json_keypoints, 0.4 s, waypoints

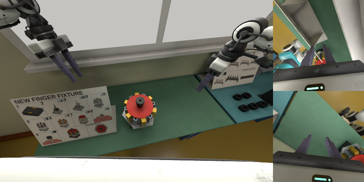R 476 -346 239, 0 0 -100, -68 73 0, 58. L 466 295 302, -21 -23 -95, 97 -17 -17, 34. Base. Head 1 52. Camera 145 1 606, 62 1 -79, 2 -100 0
{"right": {"points": [474.9, -346.1, 359.0, 502.2, -374.8, 239.2, 448.8, -317.4, 238.9]}, "left": {"points": [490.6, 322.3, 416.2, 492.1, 289.9, 297.5, 439.2, 299.3, 306.7]}, "base": [0.0, 0.0, 0.000], "head": [0.016, 0.907]}

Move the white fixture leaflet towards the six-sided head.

{"right": {"points": [474.9, -345.9, 359.1, 502.2, -374.8, 239.2, 448.8, -317.4, 238.9]}, "left": {"points": [483.8, 367.0, 419.2, 502.6, 348.1, 299.1, 456.7, 377.4, 299.6]}}
